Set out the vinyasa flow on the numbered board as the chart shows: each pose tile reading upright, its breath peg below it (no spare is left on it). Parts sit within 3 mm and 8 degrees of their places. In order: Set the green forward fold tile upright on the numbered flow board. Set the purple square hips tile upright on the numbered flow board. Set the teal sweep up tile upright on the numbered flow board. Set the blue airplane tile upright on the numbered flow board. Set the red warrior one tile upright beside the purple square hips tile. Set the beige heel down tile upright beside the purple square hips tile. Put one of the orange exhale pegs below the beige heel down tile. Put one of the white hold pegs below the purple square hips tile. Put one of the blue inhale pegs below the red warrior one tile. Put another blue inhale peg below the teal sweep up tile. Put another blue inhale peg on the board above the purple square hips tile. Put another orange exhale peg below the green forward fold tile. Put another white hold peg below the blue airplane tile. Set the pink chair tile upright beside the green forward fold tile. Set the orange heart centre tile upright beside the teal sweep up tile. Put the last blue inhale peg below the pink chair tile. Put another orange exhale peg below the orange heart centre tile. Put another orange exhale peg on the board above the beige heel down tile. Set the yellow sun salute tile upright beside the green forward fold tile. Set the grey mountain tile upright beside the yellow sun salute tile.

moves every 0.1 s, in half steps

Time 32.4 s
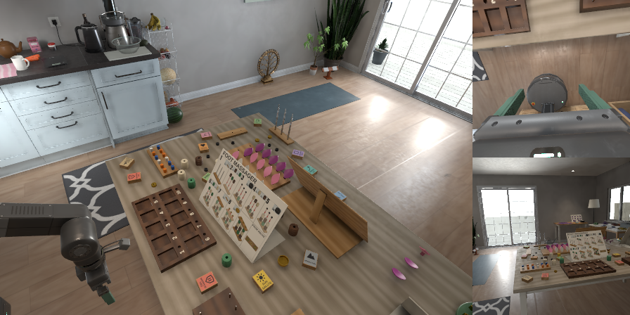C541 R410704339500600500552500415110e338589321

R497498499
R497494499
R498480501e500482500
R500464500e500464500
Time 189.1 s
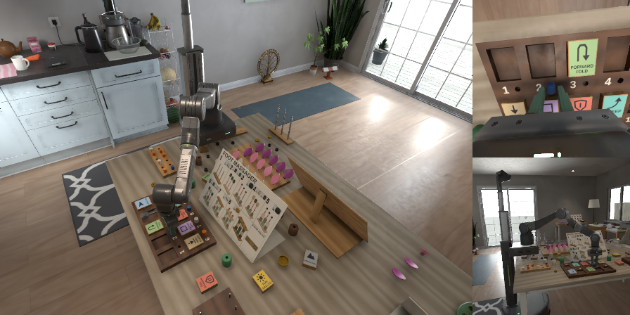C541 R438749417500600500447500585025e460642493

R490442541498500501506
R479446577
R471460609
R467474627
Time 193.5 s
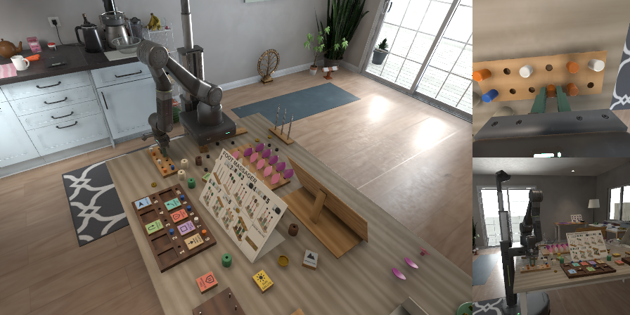C541 R403753546500600500444500583018e416604535

hold
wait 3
R501486502
R502470499
R503450492
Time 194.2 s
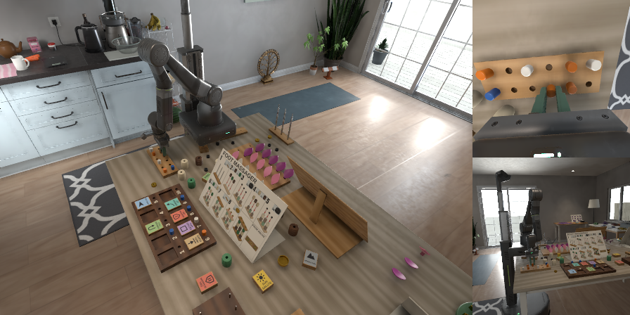C541 R403750546500600500444500583017e417601538

R507436480
R513432447
R521436414
R525454391
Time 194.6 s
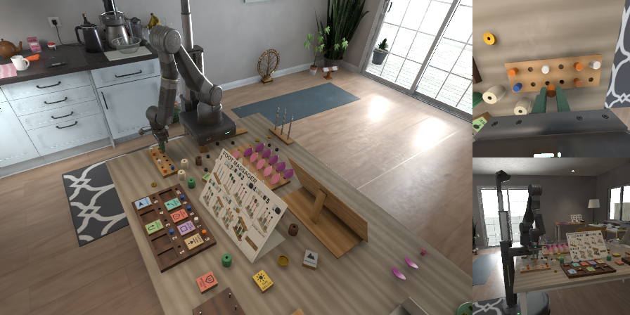C541 R406737535500600500444500583017e431590543

R528470381498502501500
R527486375
R529492374
R530498376499500498500
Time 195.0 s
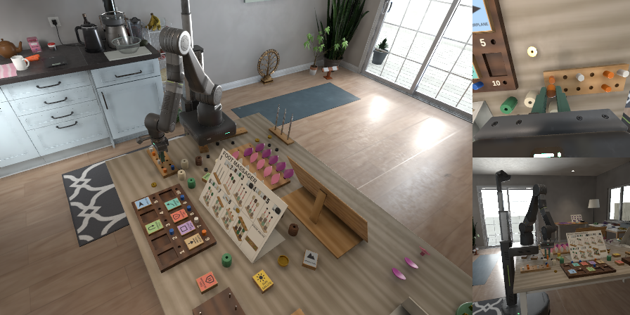C541 R411733509499600500445499584017e442591536

R528498377
R528500377
R528500377498502501500
R528500377
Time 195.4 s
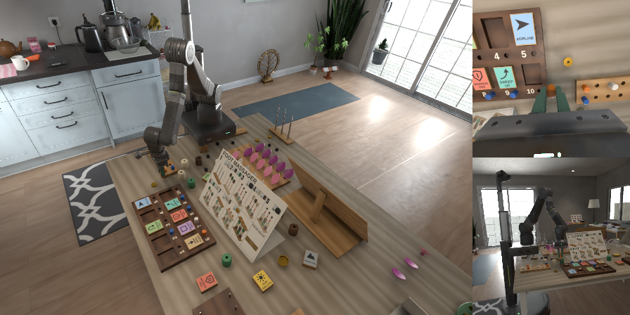C541 R417733482500600500446499584017e447597525

R528498377
R526500377
R527504379
R527512379
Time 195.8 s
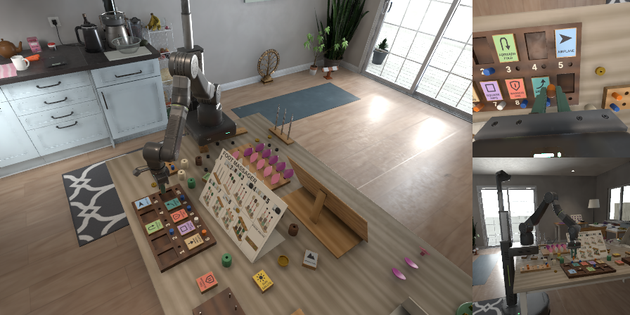C541 R423733455500600500446499584017e451608513

R526520384
R521534407499502498500
R515544436
R506544467498500501500
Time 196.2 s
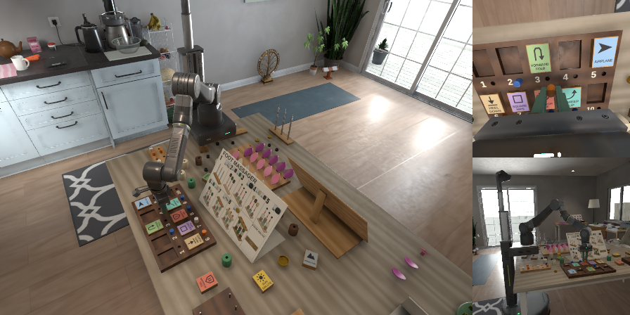C541 R427740435500600501447500585017e454624502

R503536490
R501524502
R500512504
R500504504
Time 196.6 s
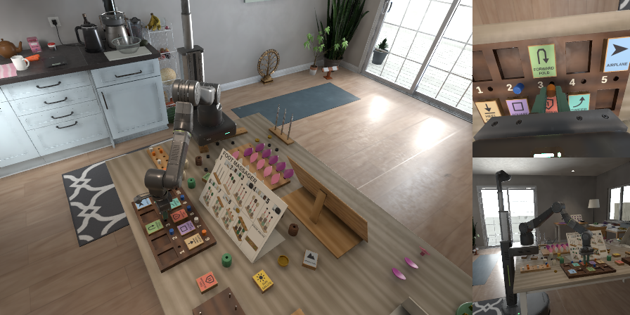C541 R428746433500600500447500584017e454628500

hold
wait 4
R500496504
hold
hold
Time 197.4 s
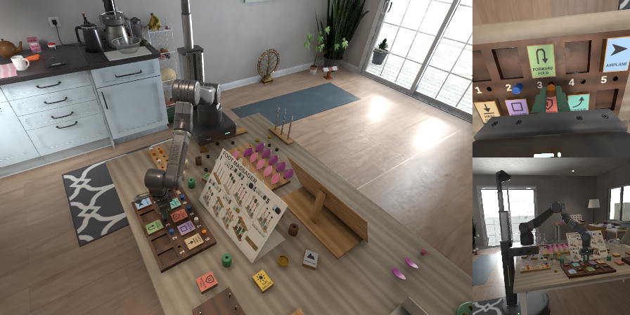C541 R428746434500600500447500584017e454628500

hold
R501500502
R501506502
R503510503
R501510504
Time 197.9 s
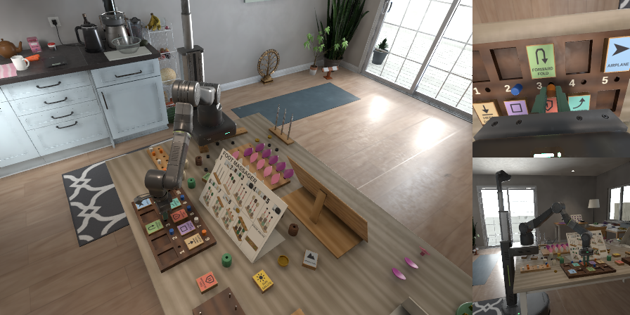C541 R428748434500600500447500585017e454629499

R501508502
R501508502
R501508502
R501510502
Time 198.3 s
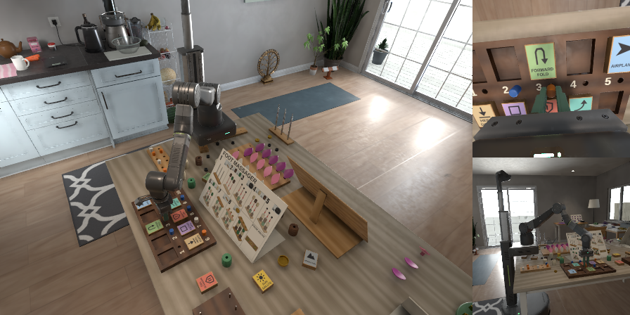C541 R428750434500600500447500585017e454630498

R501510502
R501510502
R501508502
R499508503
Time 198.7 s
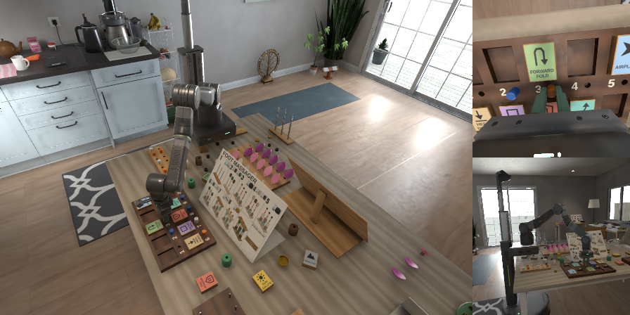C541 R428753433500600500447500584017e454632498

R499508503
hold
R501498502
hold
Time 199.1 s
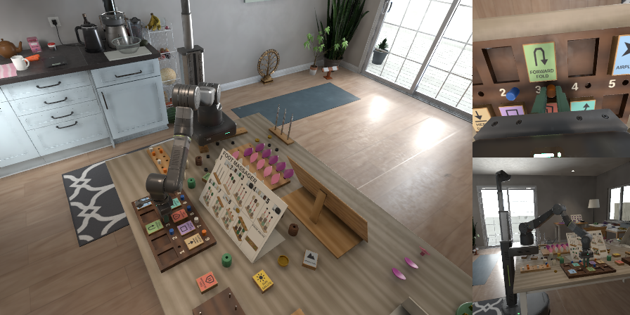C541 R428753433500600500446500584017e454632498

hold
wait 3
R499498503500500500510
R499498503500500500508
hold
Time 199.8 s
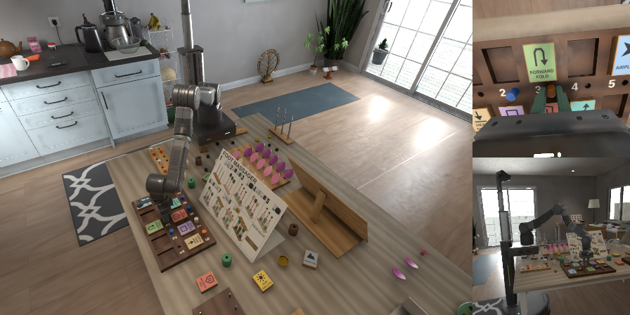C541 R428753433500600500447500584027e454632498

hold
R501494504
R501480504
R500462506
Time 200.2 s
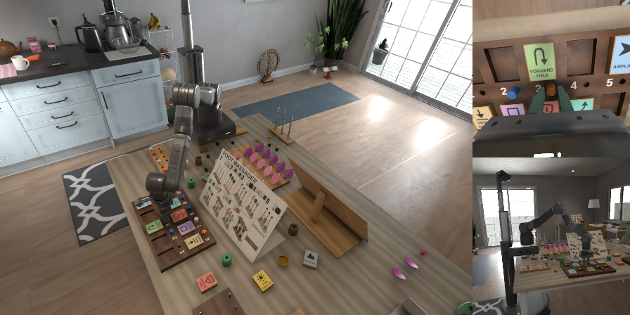C541 R428750434500600500447500584025e454631498

R495448524
R486442551500500500505
R476450585
R468464614
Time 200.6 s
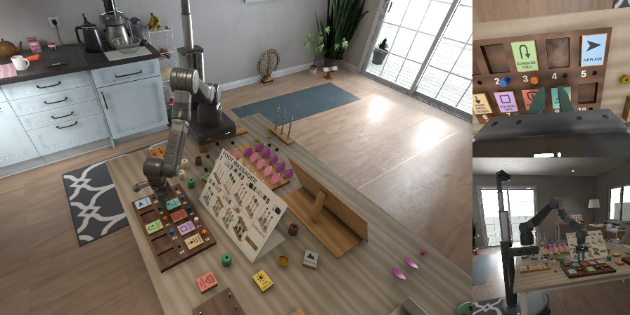C541 R424740447500600500446500584025e452618506

R465478626
R464488629500498500500
R464494629
R464496631
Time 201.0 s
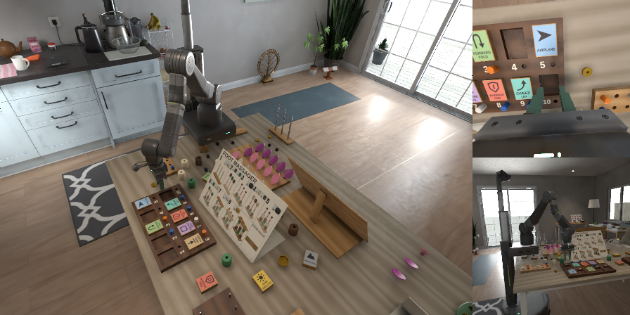C541 R416738474500600500446500584030e447605518

R464496631
R464498629
R464498629500498500500
R464500629
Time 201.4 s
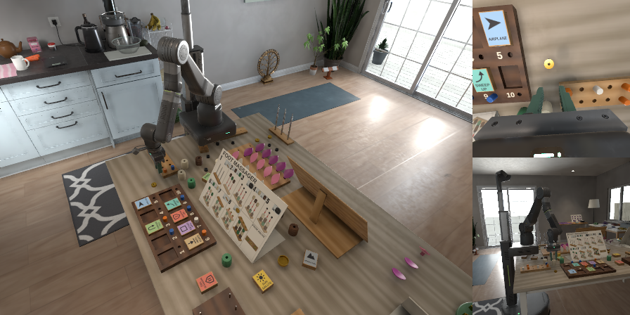C541 R408737502500600499445501584030e440597529

R465504628
R466508624
R469516610
R476524590
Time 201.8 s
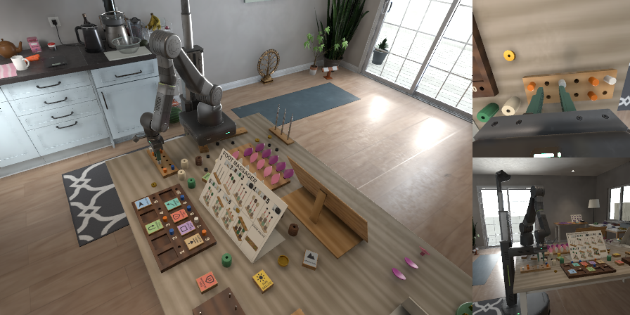C541 R401740526500600499445501584030e430594538

R487532553
R496534523
R500526504
R500514500
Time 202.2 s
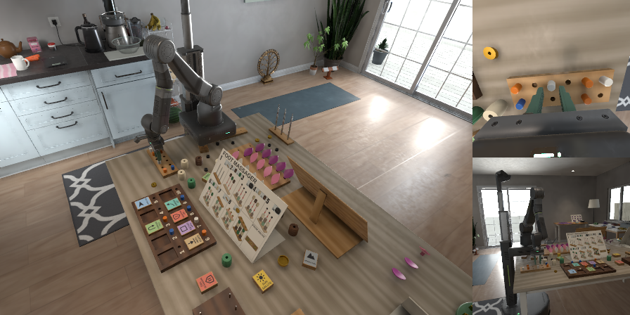C541 R399746531500600500445500583030e424598536

hold
R503500501
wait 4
R502500499
hold
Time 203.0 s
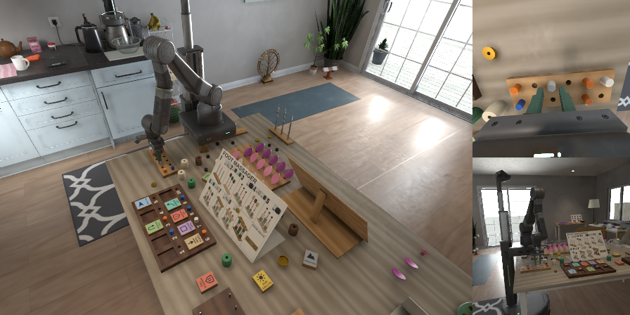C541 R400747531500600500445500584030e423599535

R502500499
R502500499
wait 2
R501510502
R501524504
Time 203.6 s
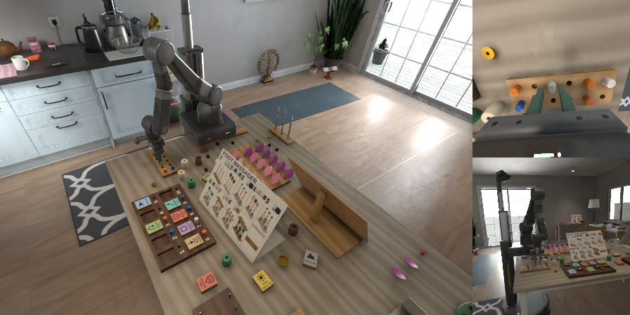C541 R400749531500600500445500584030e423600535

R501530504
R501526504
R501516502
hold
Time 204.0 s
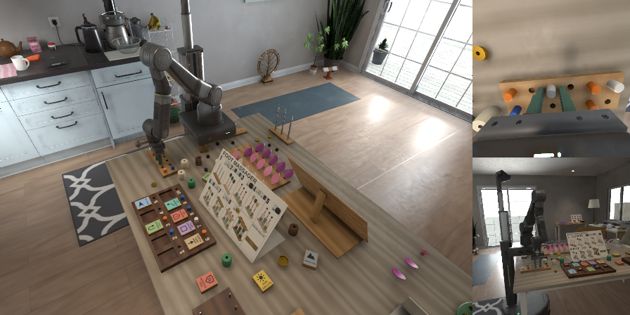C541 R400753531500600500445500584030e420604531

hold
R503498501500500500469
hold
hold
hold
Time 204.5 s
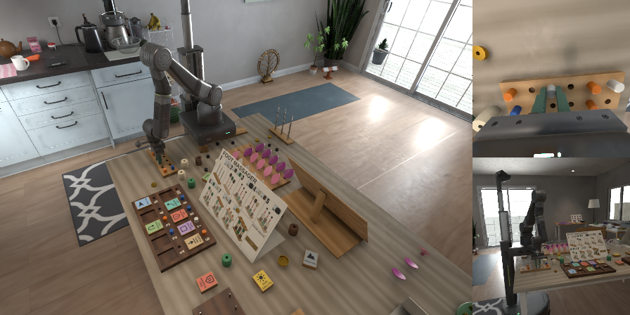C541 R400753531500600500445500584017e420604531

hold
hold
R501484502
R502466499
R503446490
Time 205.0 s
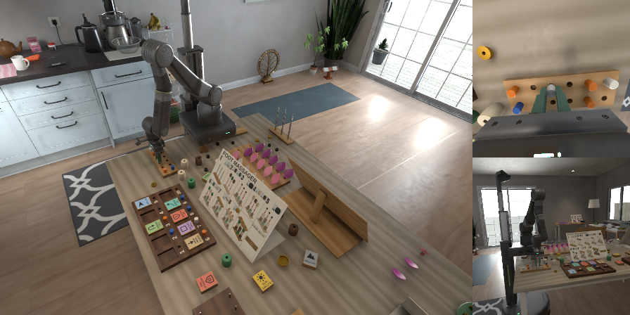C541 R400749531500600500445500584017e422601533

R503432475
R508428441
R512436407
R515456382
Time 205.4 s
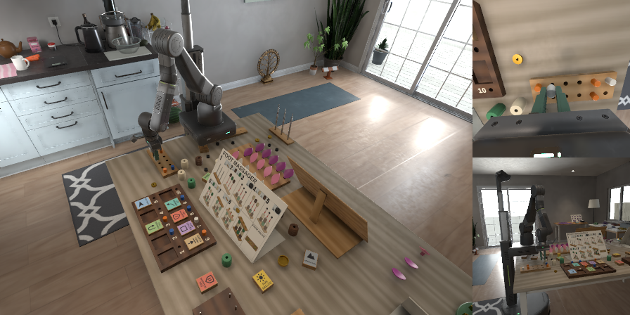C541 R401735516500600500445500584017e432592538

R515476371
R516492368500502500500
R516500368
R517508370
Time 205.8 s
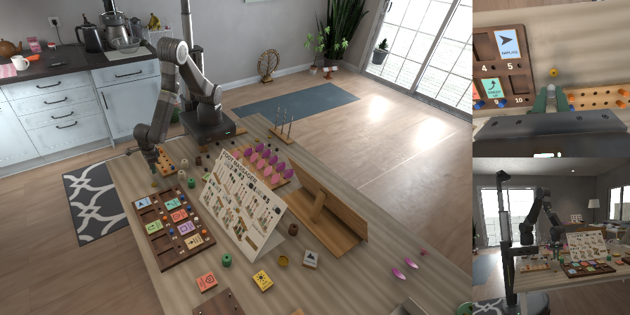C541 R404733488500600501446499584017e439597529

R516516375497502499500
R512532396
R509546421
R504548457498500501500
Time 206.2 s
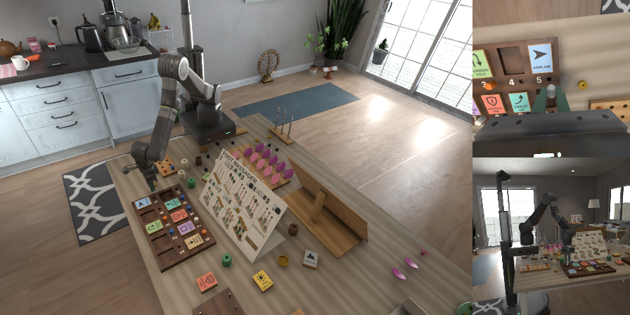C541 R407741467500600500446500584017e440609516

R502542488
R501528502
R501514504
hold
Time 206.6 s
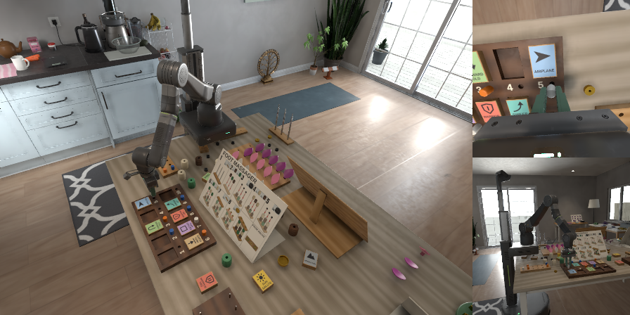C541 R407746466500600500447500584017e440614512

R500500504
hold
hold
R501498502
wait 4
R500500504
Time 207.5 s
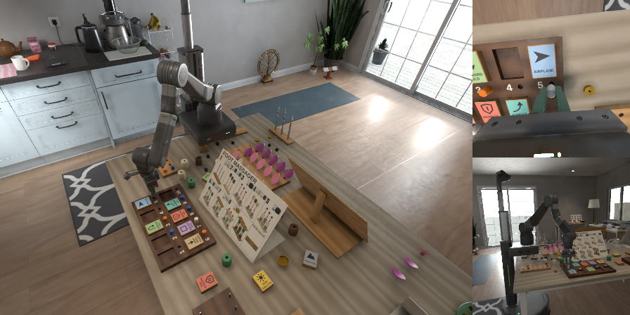C541 R407746466500600500447500584017e440614512

R500504504
R501508504
R501510502
R501510502
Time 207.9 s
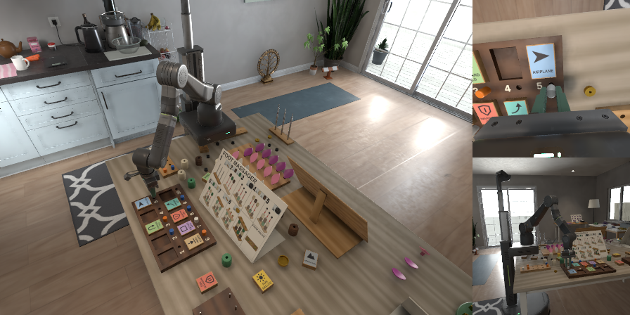C541 R407748467500600500447500584017e439615511

R501510502
R501510502
R501510502
R501510502
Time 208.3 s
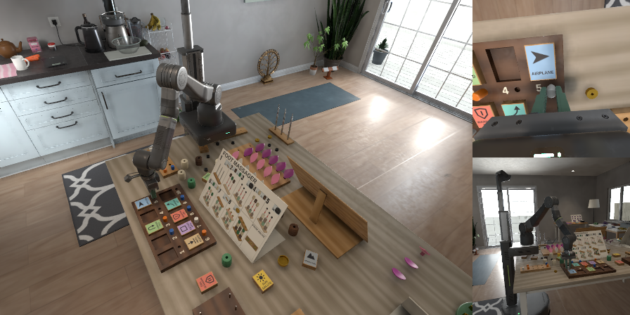C541 R407751467500600500447500584017e439617510

R501510502
R501510502
R501510502
R501508502
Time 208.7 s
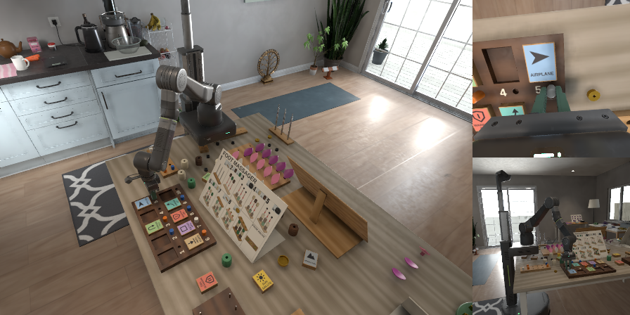C541 R407753466500600500447500584017e439618509

R501498502
hold
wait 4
R501498502500500500510
R501498502500500500508
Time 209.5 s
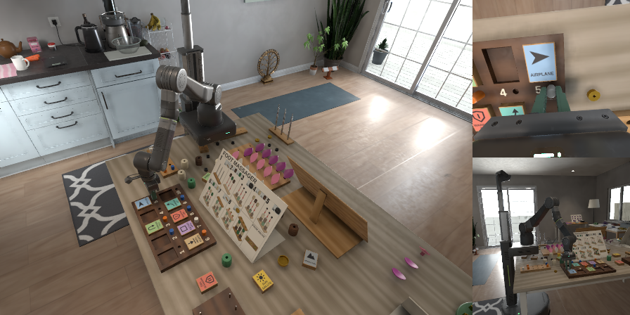C541 R407753466500600500447500584017e439618509

hold
hold
hold
R501488502
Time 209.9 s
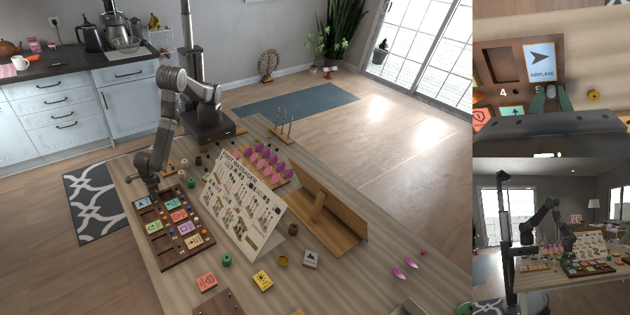C541 R407753466500600500447500584025e439618509

R501474502
R501456502
R501442504
R501442504
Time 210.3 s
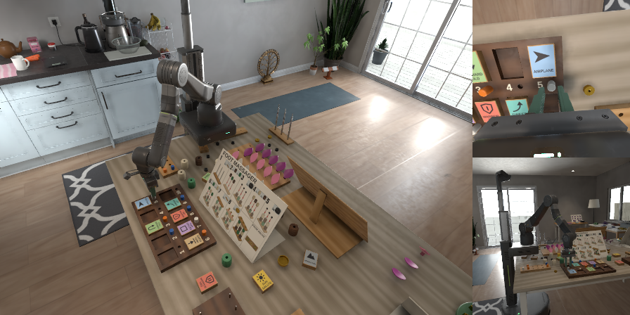C541 R407745466500600500447500584025e440612513

R501452502
R499470503
hold
hold
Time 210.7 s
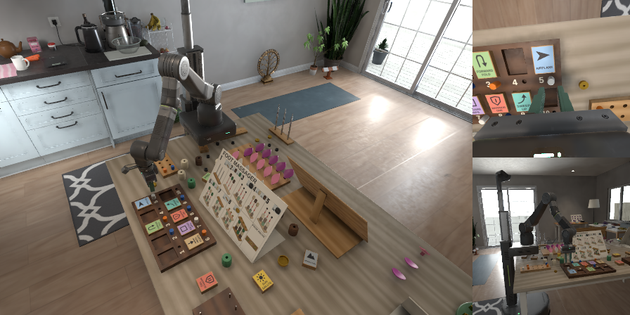C541 R407738467500600500447500584025e441608516

hold
hold
B497497500
B491491500
B483484500
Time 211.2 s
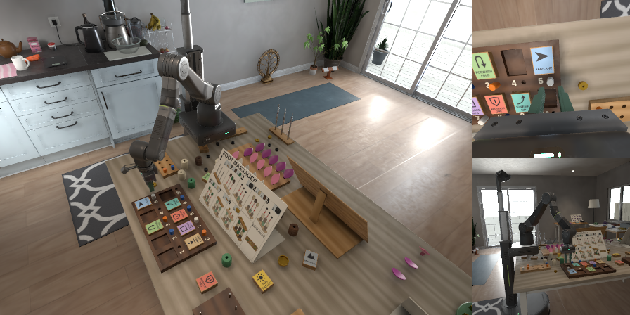C541 R405738467500600500446500584025e439608516

R497498503 B475476501
B467470501
B461464501
B457460501
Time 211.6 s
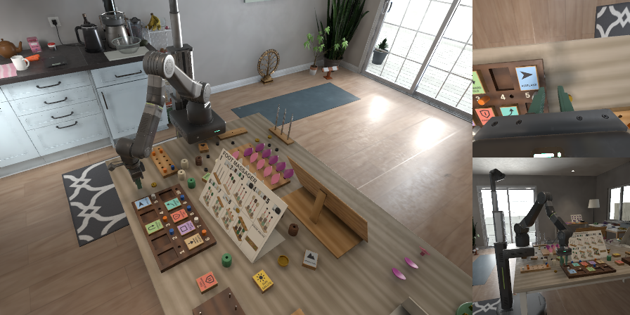C541 R388738472500600500446500584025e422608521

B454457501
B452455501
B450453501
B450453501
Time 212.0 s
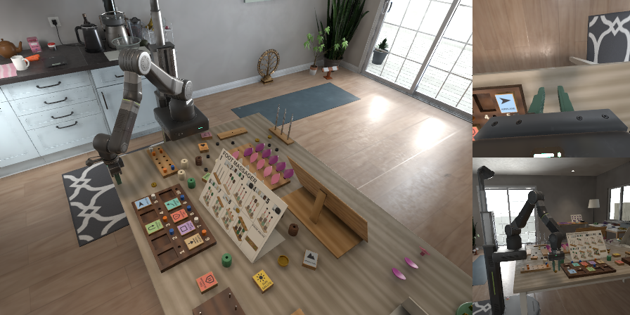C541 R361738478500600500446500584025e395608528

B452455501
B455458501
B459462501
B464466501
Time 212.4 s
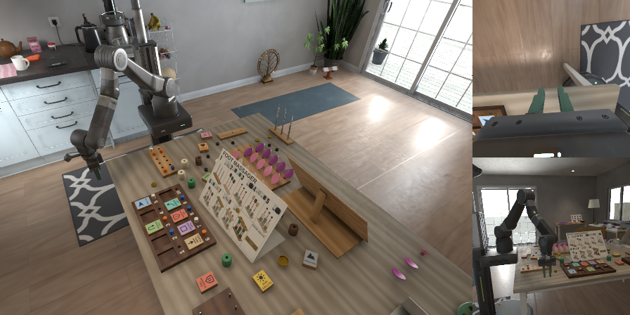C541 R335738485500600500446500584025e369608535

B470472500
B477478500
B485486500
B493493501
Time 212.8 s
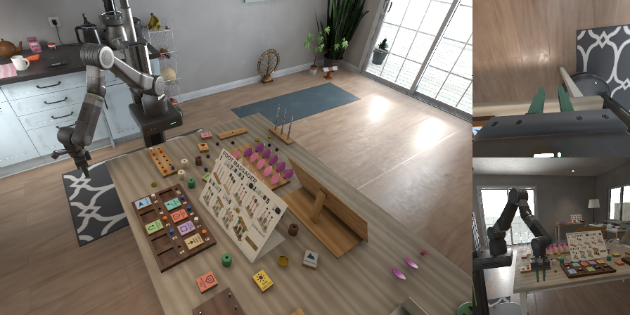C541 R321738489500600500446500584025e355608538

hold
hold
hold
hold
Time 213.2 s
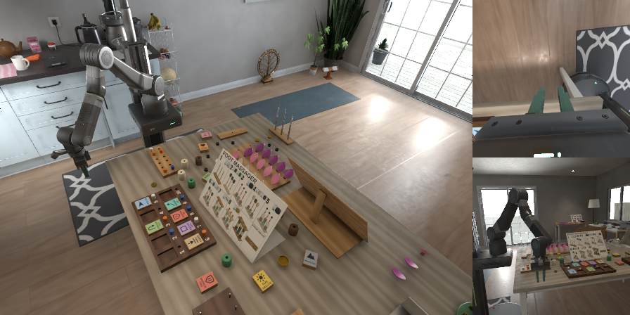C541 R322738488500600500446500584025e355608538

hold
hold
R523498519500500500540
R546498540500500500540
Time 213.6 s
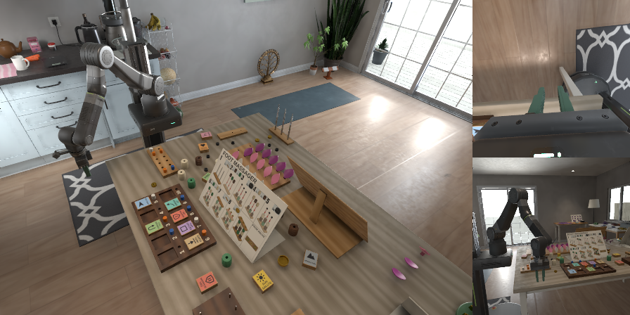C541 R324738491500600500446500584025e356608538

R573498561500502500540
R592498576500502500540
R602498585500504500535
R605498588500506500500
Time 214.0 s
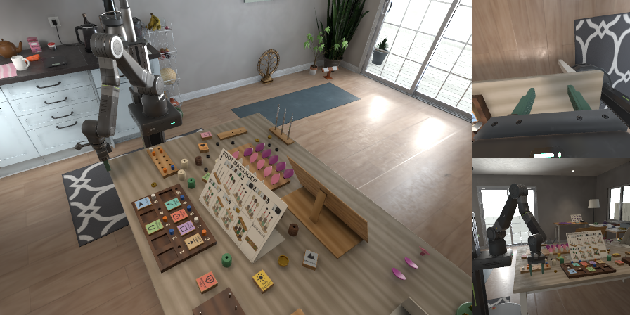C541 R344738507500600500448500585065e366599544

R605498588500506500500
R605498588500506500500
R606498590
R606498590499506498500
